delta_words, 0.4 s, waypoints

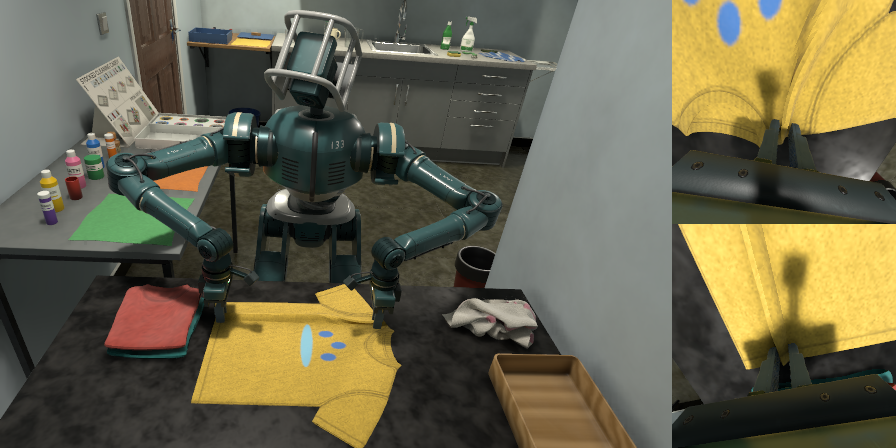R -226 786 819, 1 100 -1, 3 -1 -100, 15. L 166 786 829, 0 100 -1, -2 1 100, 15. Base. Camera 1540, 4 52 85, 100 -8 0

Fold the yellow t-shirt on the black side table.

R left 1 down 3 tipaway 0 close 3 L right 1 down 3 close 4 B500500500
